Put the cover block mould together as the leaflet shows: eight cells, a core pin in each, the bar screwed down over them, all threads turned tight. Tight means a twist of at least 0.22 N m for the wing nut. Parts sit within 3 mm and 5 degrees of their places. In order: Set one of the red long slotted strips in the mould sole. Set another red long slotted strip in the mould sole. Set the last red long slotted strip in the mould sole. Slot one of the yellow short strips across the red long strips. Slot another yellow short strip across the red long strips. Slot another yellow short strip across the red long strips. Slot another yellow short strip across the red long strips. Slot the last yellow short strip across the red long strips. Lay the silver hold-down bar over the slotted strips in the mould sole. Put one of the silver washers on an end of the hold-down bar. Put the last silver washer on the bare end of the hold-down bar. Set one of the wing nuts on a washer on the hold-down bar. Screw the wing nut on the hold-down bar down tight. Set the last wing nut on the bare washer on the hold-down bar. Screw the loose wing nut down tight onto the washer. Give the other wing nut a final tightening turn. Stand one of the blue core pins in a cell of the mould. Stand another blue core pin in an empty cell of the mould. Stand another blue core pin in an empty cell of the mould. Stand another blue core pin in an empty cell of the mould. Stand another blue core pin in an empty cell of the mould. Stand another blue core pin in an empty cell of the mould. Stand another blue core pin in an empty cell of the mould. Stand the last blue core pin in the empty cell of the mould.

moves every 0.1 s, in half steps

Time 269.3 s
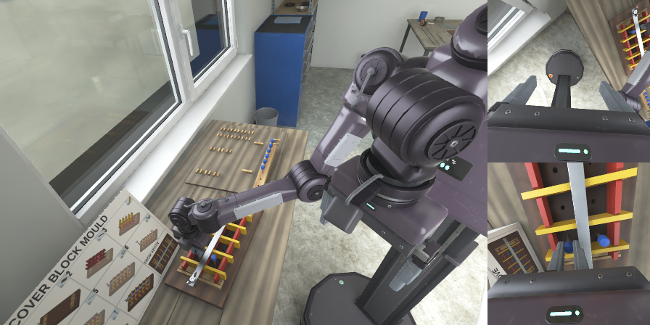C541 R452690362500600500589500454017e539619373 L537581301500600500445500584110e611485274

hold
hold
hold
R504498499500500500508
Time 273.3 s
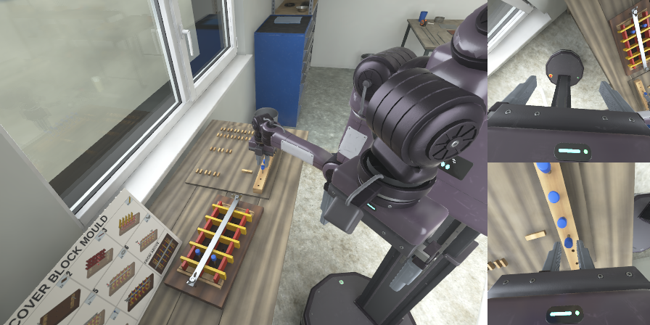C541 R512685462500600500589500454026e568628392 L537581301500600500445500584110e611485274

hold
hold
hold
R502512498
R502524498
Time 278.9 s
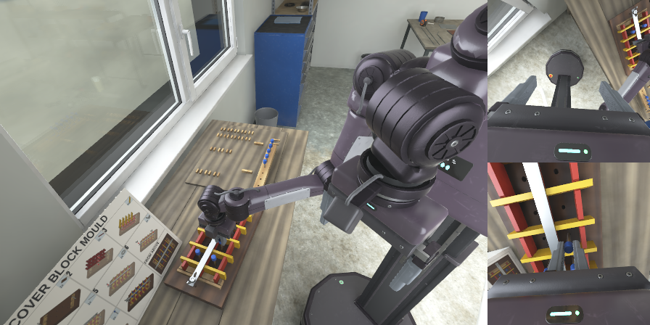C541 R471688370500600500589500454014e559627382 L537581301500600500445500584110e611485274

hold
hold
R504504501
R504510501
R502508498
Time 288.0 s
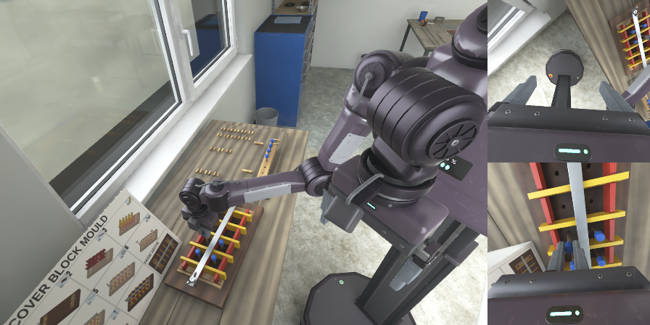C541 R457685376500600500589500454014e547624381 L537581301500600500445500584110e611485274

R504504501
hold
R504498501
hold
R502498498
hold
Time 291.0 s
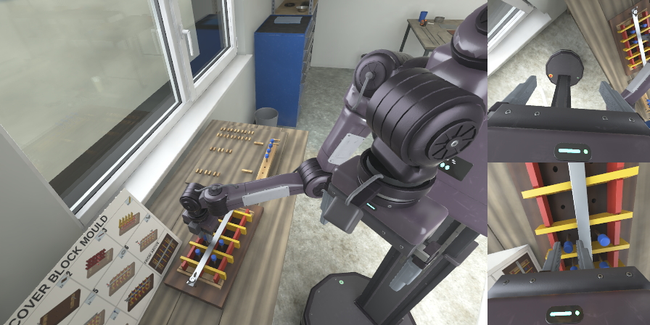C541 R457690375501600500589499454026e546623380 L537581301500600500445500584110e611485274

R504486501
R506474503
R515464523
R529462545500500500503
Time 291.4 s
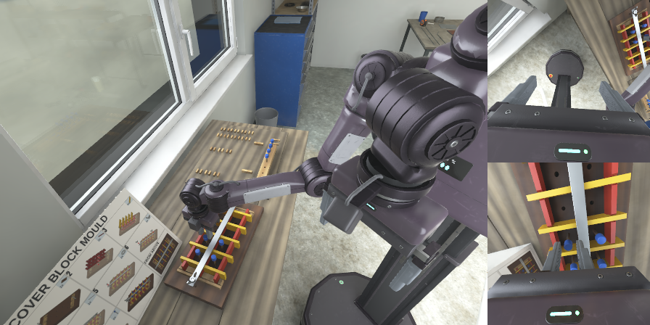C541 R458685377501600500589499454026e548624382 L537581301500600500445500584110e611485274

R544474570
R551488585
R556496592
R556498592
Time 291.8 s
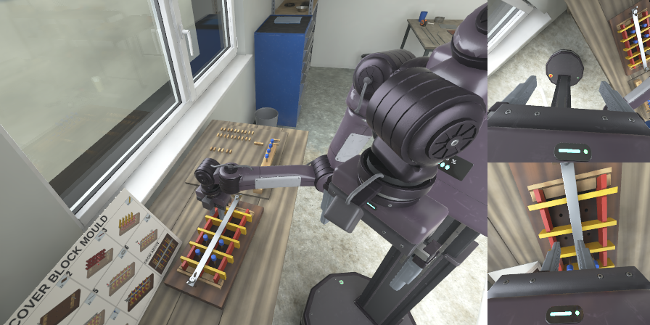C541 R469682395500600499589499454029e558627387 L538581301500600500445500584110e611485274

R554498592
R554498592
R556498592
R556500592
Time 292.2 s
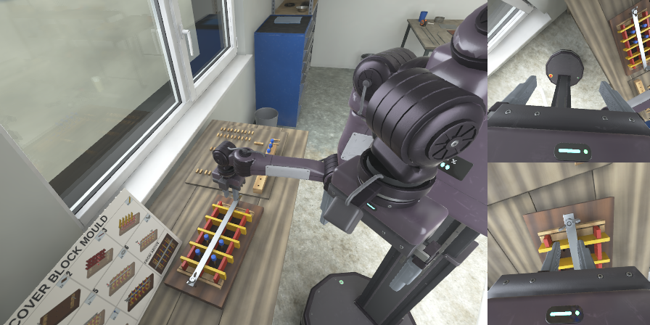C541 R480681416501600499589499454029e566628389 L537581301500600500445500584110e611485274

R554500594
R554498594
R556498592
R556498592
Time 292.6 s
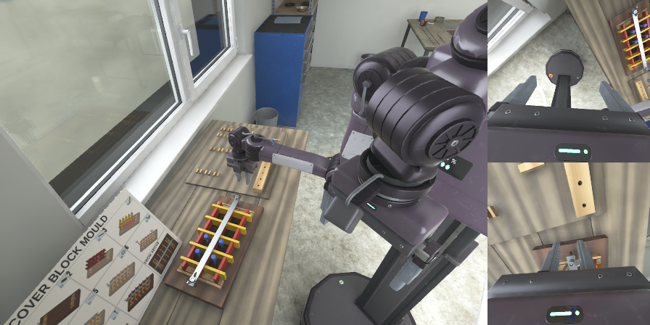C541 R492682437501600499589499454029e569629390 L537581301500600500445500584110e611485274

R554498592
R554498594
R554498594
R554498592
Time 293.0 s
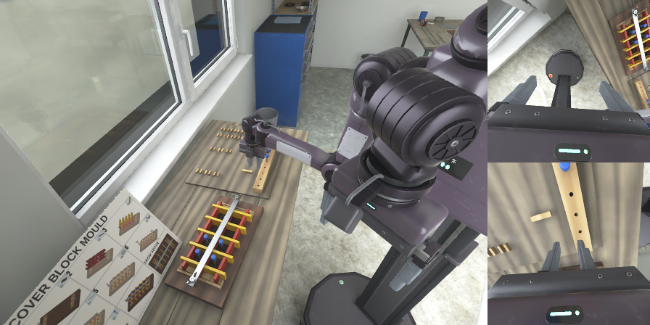C541 R504682458501600499589499454029e567628393 L537581301500600500445500584110e611485274

R553498589502500500500
R552500583
R544504568
R531506549
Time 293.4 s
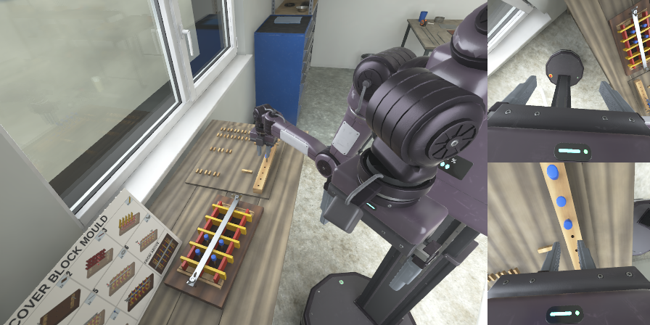C541 R514683476500600500589499454029e564627400 L537581301500600500445500584110e611485274

R519508533
R513508518
R509506509
R506506503
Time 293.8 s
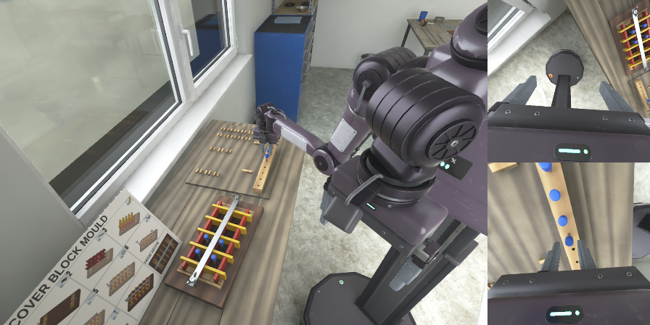C541 R517685481501600500589500454029e563626403 L537581301500600500445500584110e611485274

R504504501
hold
R502500500
hold
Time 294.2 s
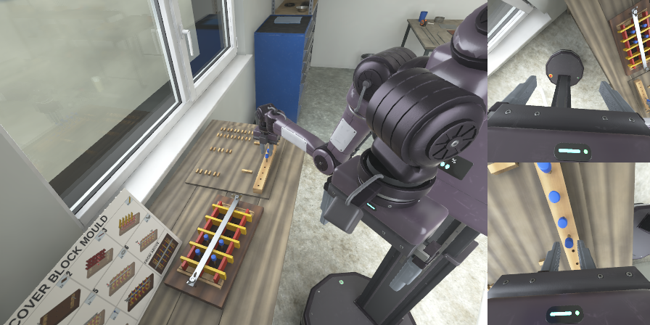C541 R517685481501600500589499454029e563626403 L537581301500600500445500584110e611485274

R502498498
hold
hold
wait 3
R502500500
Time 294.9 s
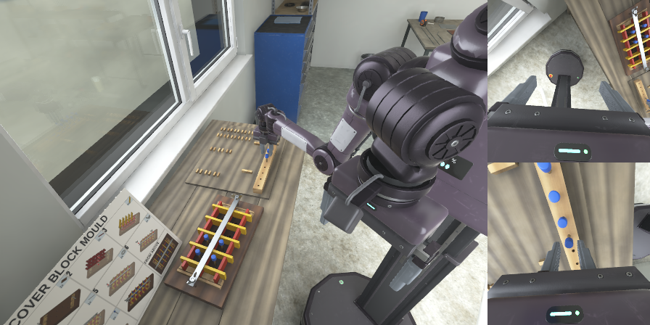C541 R517685481501600500589500454029e563626403 L537581301500600500445500584110e611485274

R502512500500500502500
R504522499
R504518499
R502508498
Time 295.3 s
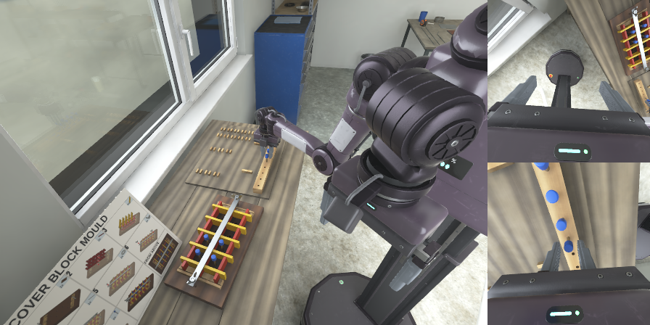C541 R517689481500600500589500454029e562626403 L537581301500600500445500584110e611485274

R502502500
hold
hold
R502498498500500500471
hold
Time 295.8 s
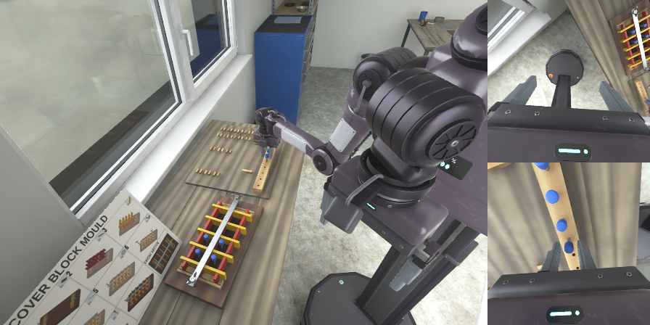C541 R517690481500600500589500454029e562626403 L537581301500600500445500584110e611485274

hold
R504498501
hold
hold
R502496500
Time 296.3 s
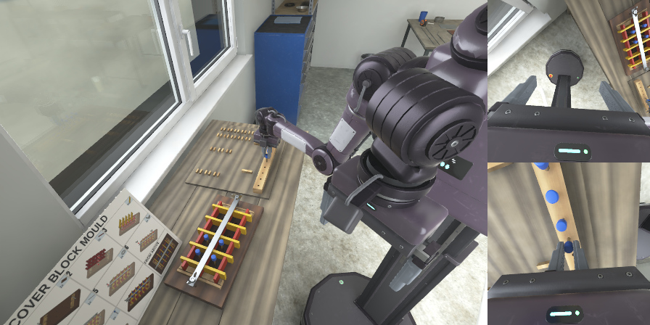C541 R517690481500600500589500454014e562626403 L537581301500600500445500584110e611485274

R502488500
R502476498
R502462498
R503452494
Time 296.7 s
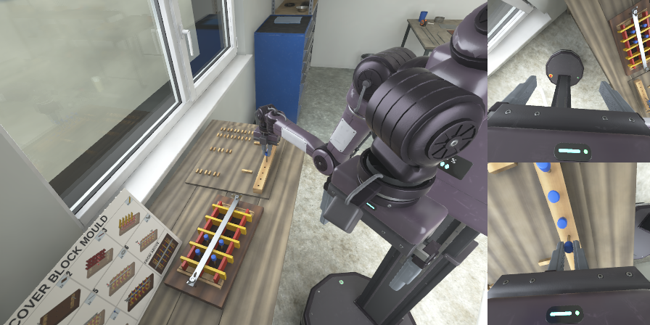C541 R517685481500600500589500454014e563626403 L537581301500600500445500584110e611485274

R499452465
R495458430
R492472408
R492484397
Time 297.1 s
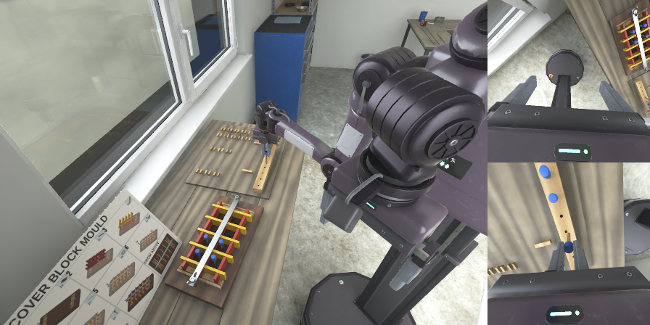C541 R516676468500600500589500454014e569628395 L537581301500600500445500584110e611485274

R488490397
R486492399
R481492400
R475490401
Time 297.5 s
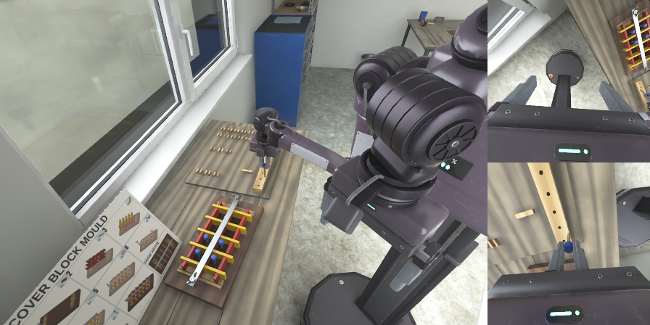C541 R512675445500600500589500454014e579629385 L537581301500600500445500584110e611485274

R467490402
R461490403
R454492406
R449490411
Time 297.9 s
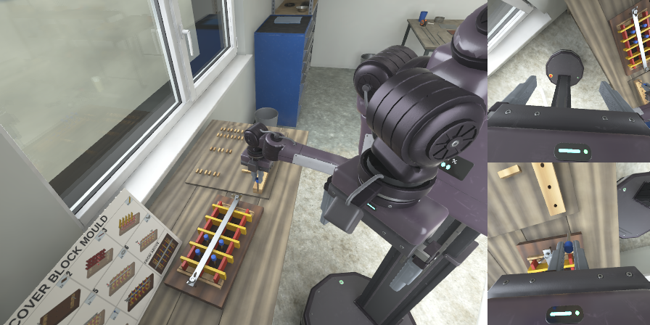C541 R503673424500600500589500454014e584628386 L537581301500600500445500584110e611485274

R447490413
R445490414
R445490414
R445490412
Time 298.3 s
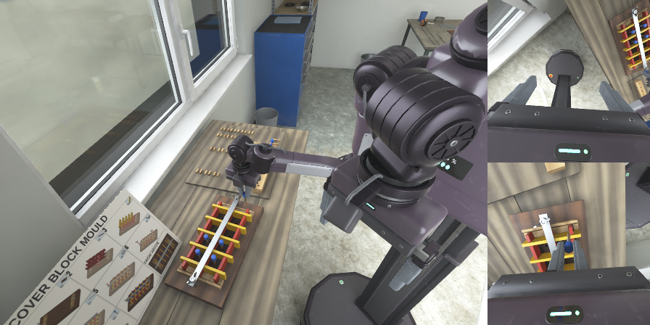C541 R491671404500600500589500454014e578629391 L537581301500600500445500584110e611485274

R445498414
R446508419
R458530435
R473548455
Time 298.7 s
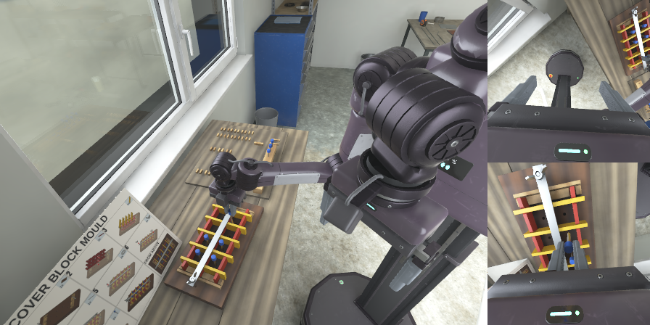C541 R479674387501600500589500454014e568629390 L537581301500600500445500584110e611485274

R488548476
R498536490
R503526496
R502516498
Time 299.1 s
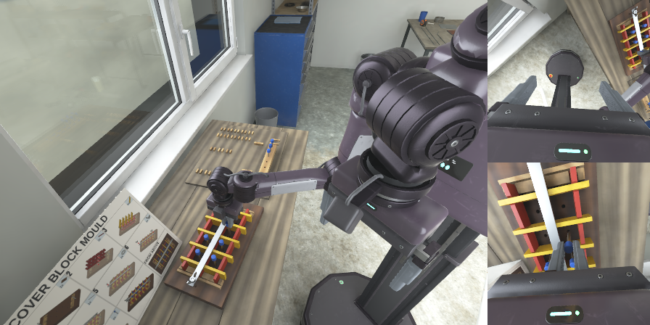C541 R477683384500600500589500454014e567629386 L537581301500600500445500584110e611485274

R502510500
R502506500
hold
R504500501
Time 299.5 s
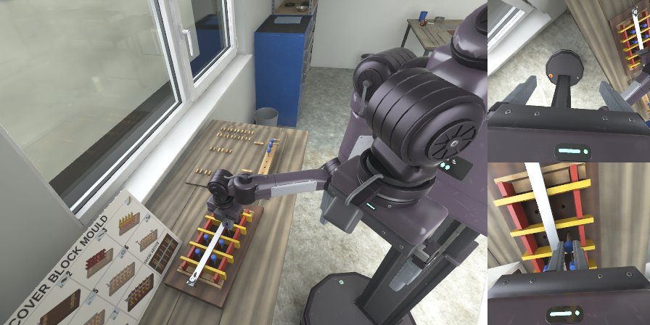C541 R477685384500600500589500454014e567629386 L537581301500600500445500584110e611485274

hold
hold
hold
R500500498
R500502500
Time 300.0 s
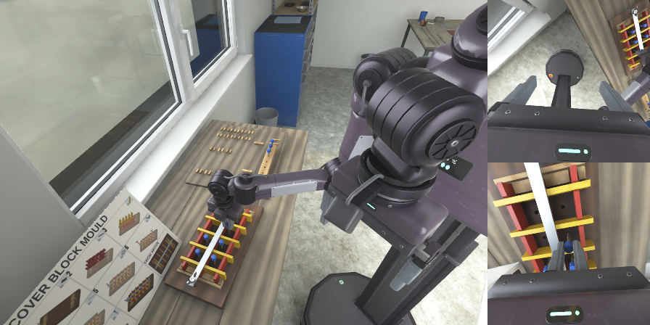C541 R477685384500600500589500454014e567629385 L537581301500600500445500584110e611485274

R500504500
R502506500
R502506498
R504504499
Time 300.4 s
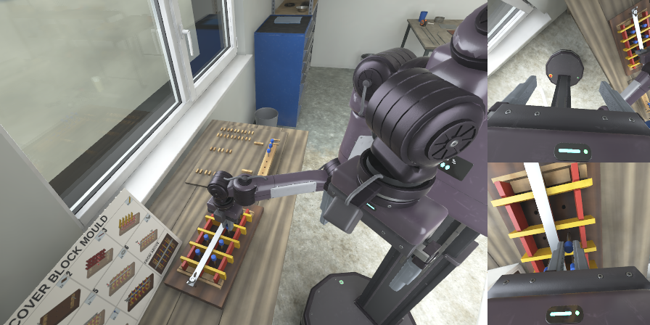C541 R476687384500600500589500454014e566629385 L537581301500600500445500584110e611485274

hold
R502500500
hold
hold
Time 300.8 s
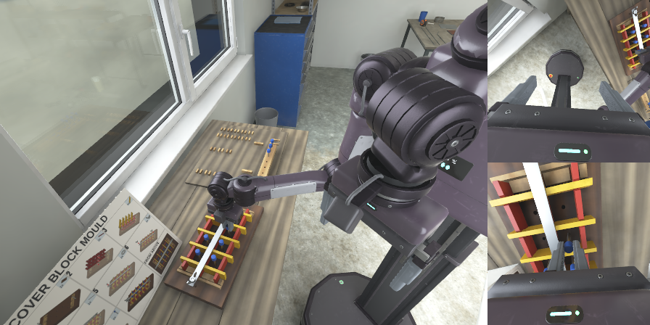C541 R476688384500600500589500454014e566629385 L537581301500600500445500584110e611485274

R504502501
R504508499
R502508498
R502504500500500500510
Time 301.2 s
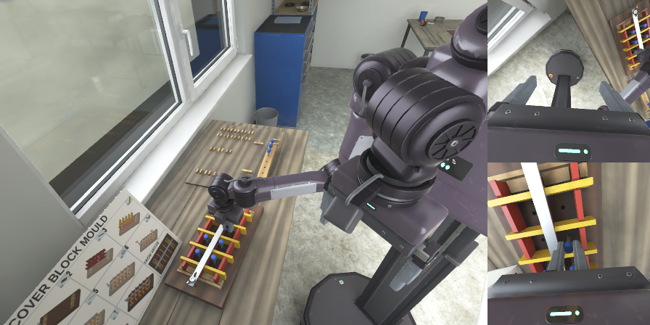C541 R477689384500600500589500454014e566629384 L537581301500600500445500584110e611485274

R502502500500500500504
hold
hold
hold
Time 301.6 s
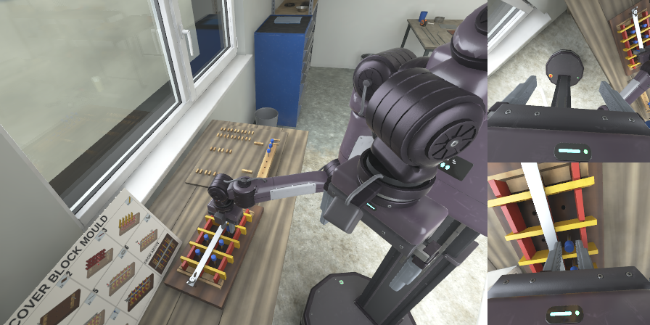C541 R476690384500600500589500454024e566629384 L537581301500600500445500584110e611485274

hold
R504498501500500500508
hold
hold
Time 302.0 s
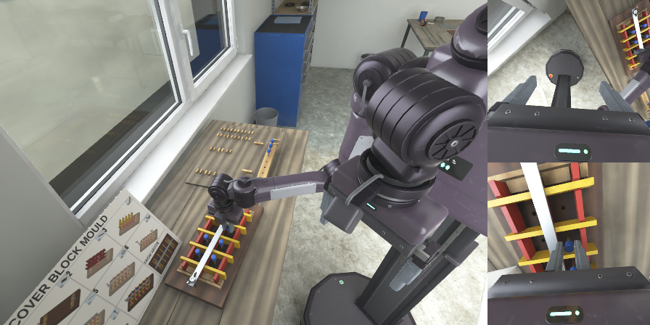C541 R477690384500600500589500454021e566629384 L537581301500600500445500584110e611485274

R502498498
R502496498
R502486498
R503474505
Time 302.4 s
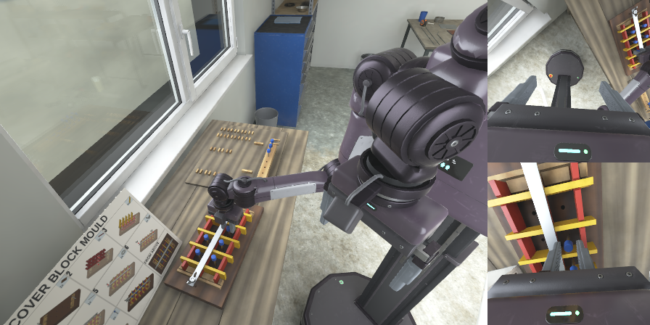C541 R477689384500600500589500454026e566629384 L537581301500600500445500584110e611485274

R512464524
R521462546
R532474570
R539488587
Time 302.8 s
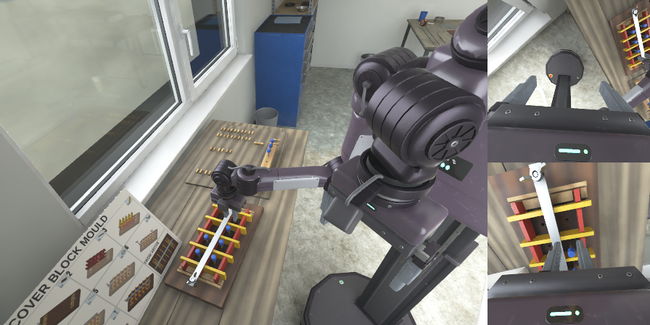C541 R480682393500600500589500454026e570629387 L537581301500600500445500584110e611485274

R542496594
R542498596
R542498596
R542498594
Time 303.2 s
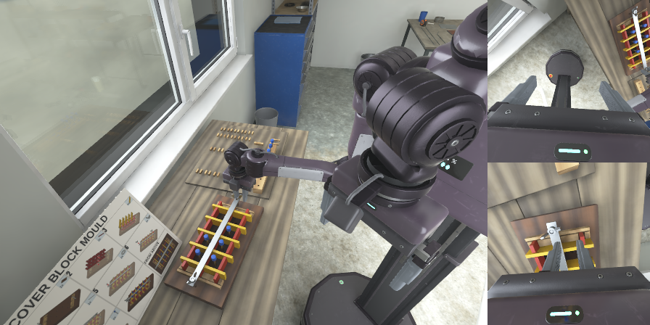C541 R489682415500600500589500454026e575629387 L537581301500600500445500584110e611485274

R542498594
R542498596
R542498596
R540498595
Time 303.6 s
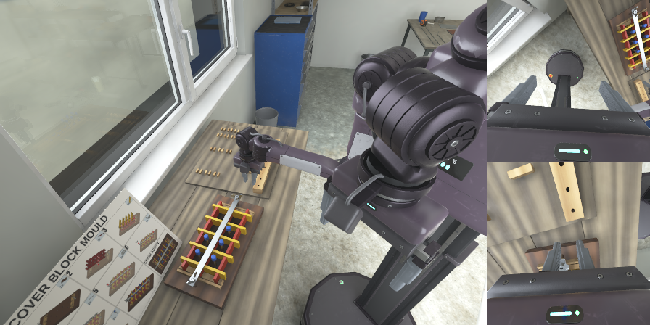C541 R498682436500600499589500454026e573629387 L537581301500600500445500584110e611485274

R540498595
R542498596
R542498596
R542498596
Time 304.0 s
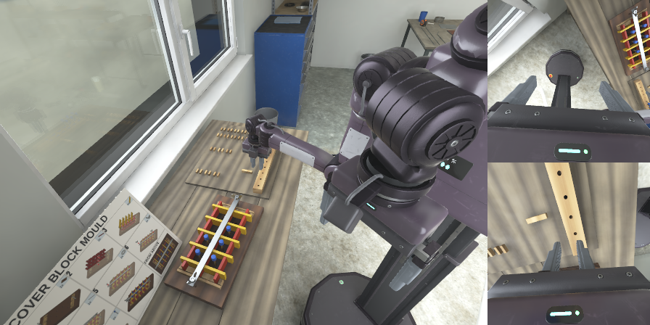C541 R506682457500600499589500454026e568628392 L537581301500600500445500584110e611485274

R542498596
R542498594
R541498589
R536500583
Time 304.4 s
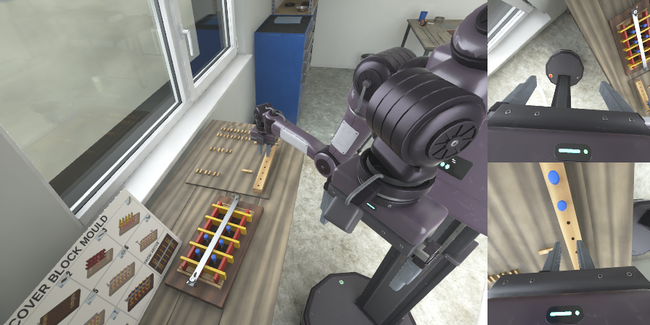C541 R515682478500600499589500454026e563626402 L537581301500600500445500584110e611485274

R528504565
R521508546
R516508529
R512508516
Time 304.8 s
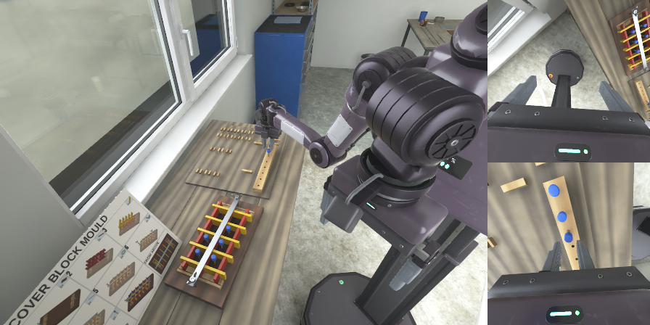C541 R519684489500600499589500454026e561624409 L537581301500600500445500584110e611485274

R507506509
R503504505
R504504501
hold
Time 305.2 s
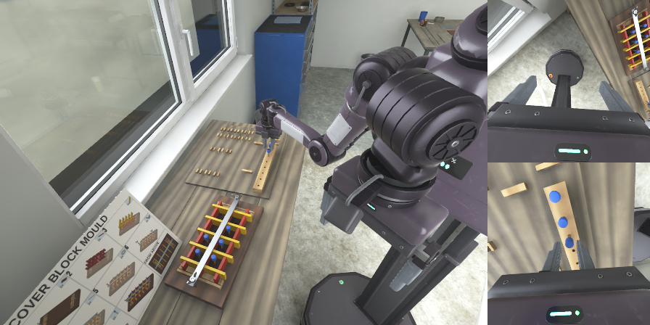C541 R520685491500600500589500454026e560623410 L537581301500600500445500584110e611485274

hold
hold
R502512498500500502500
R504524499
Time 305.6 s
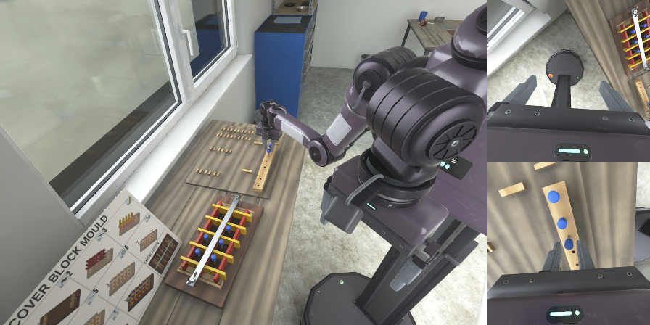C541 R520688491500600500589500454026e560623410 L537581301500600500445500584110e611485274

R504520499
R502508498
R502502498502500500500
R502500498
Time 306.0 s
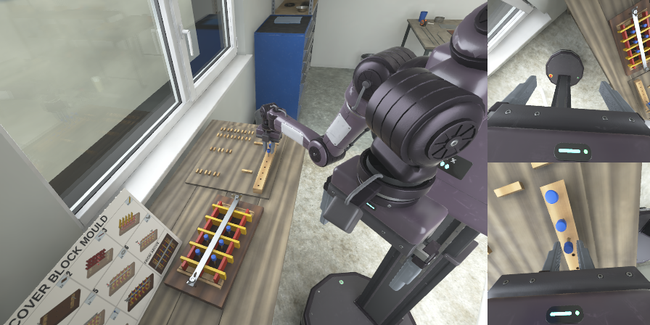C541 R520690491500600500589501454026e560623410 L537581301500600500445500584110e611485274

hold
R502498500500500500474
hold
hold
hold
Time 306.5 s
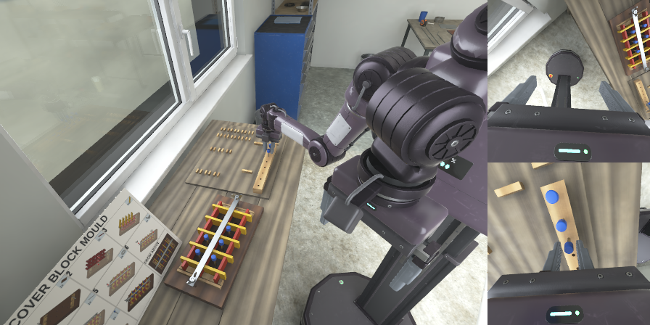C541 R520690491500600500589500454018e560623410 L537581301500600500445500584110e611485274

hold
hold
R502496498
R502488498
R502476498
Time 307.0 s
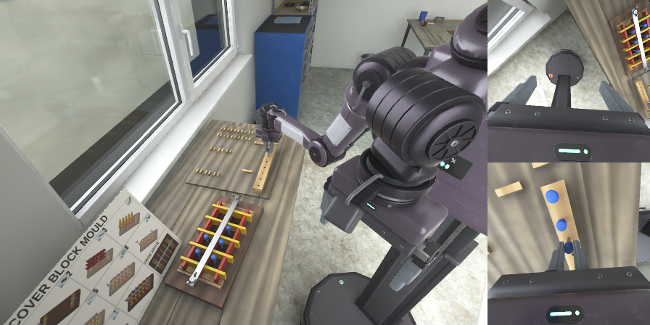C541 R520689491500600500589501454014e560623410 L537581301500600500445500584110e611485274

R504462499
R501452494
R489450466
R478458434
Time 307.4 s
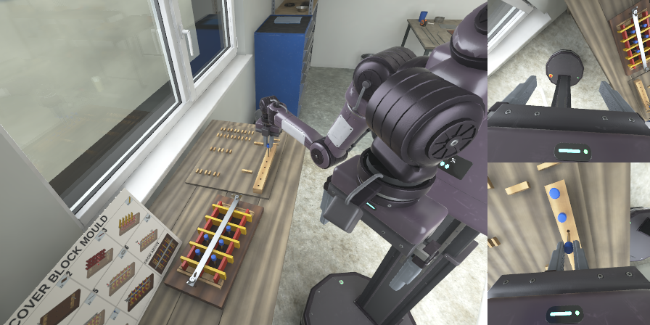C541 R519680488500600501589501454014e562625407 L537581301500600500445500584110e611485274

R469470412
R465482403
R463488401
R463490403
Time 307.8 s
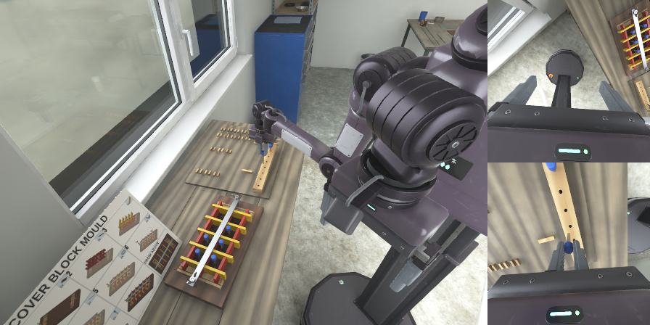C541 R511675467500600501589501454014e567628396 L537581301500600500445500584110e611485274

R465490403
R465490401
R465490401
R463488401
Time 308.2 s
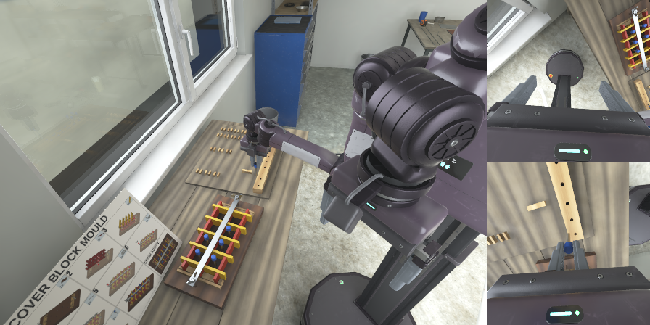C541 R503673445500600501589501454014e574629390 L537581301500600500445500584110e611485274

R463488401
R463488401
R463488403
R460488405
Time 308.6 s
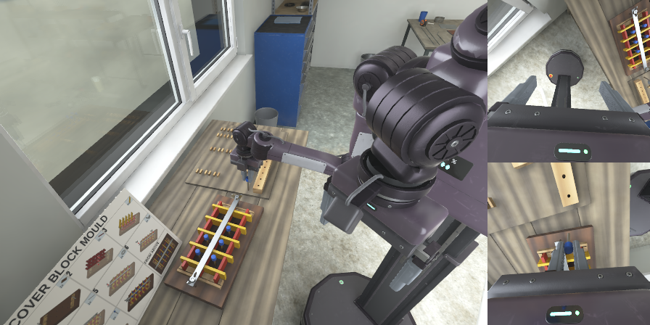C541 R494671423500600501589501454014e577629390 L537581301500600500445500584110e611485274

R453488410
R445488414
R434488419
R427490426
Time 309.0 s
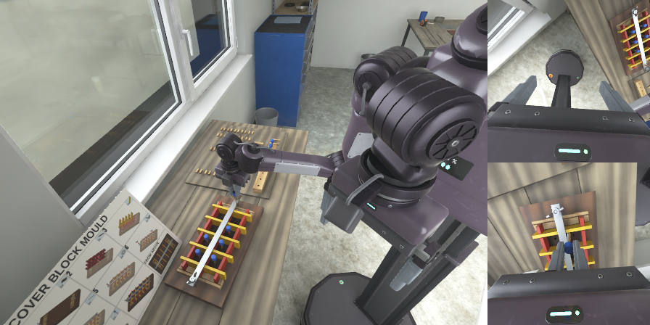C541 R481669404500600501589500454014e569628393 L537581301500600500445500584110e611485274

R423500433
R426514440
R442538455
R466558472
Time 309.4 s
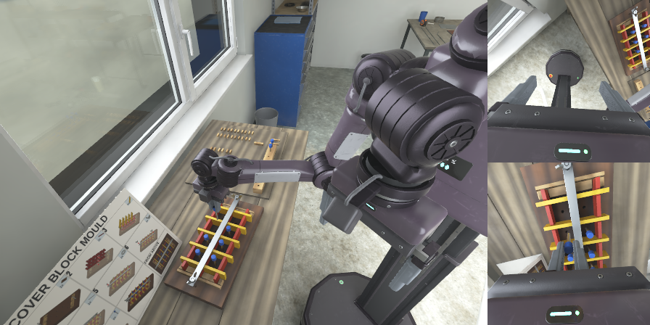C541 R465673391500600501589500454014e554626389 L537581301500600500445500584110e611485274

R486556486
R499542496
R504528501
R504516501
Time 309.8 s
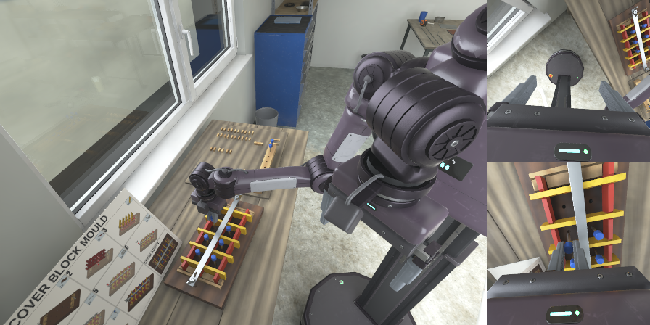C541 R463683389500600500589500454014e553626385 L537581301500600500445500584110e611485274

R502510498
R502506498
R502502498
R502500500
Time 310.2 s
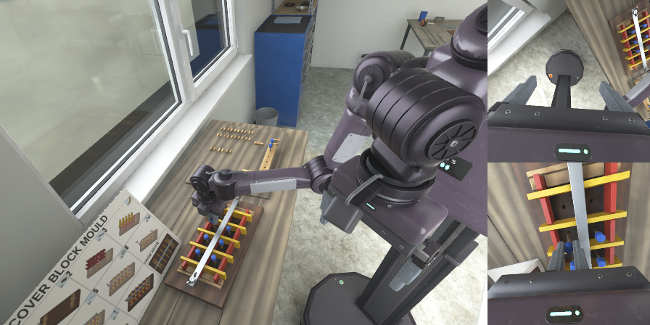C541 R463685389500600500589500454014e553626385 L537581301500600500445500584110e611485274

hold
R504498501
hold
hold
R502500498
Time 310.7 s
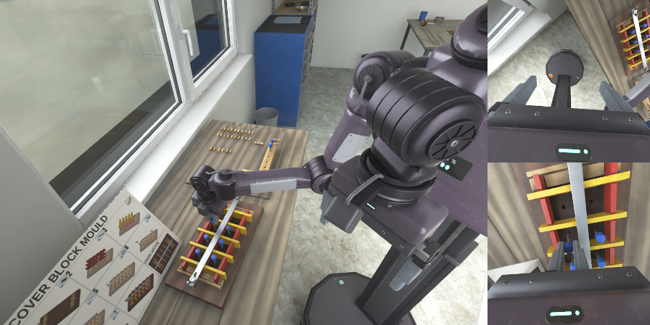C541 R463685389500600500589500454014e553626385 L537581301500600500445500584110e611485274

R502504498
R502504498
R502504498
R502504500
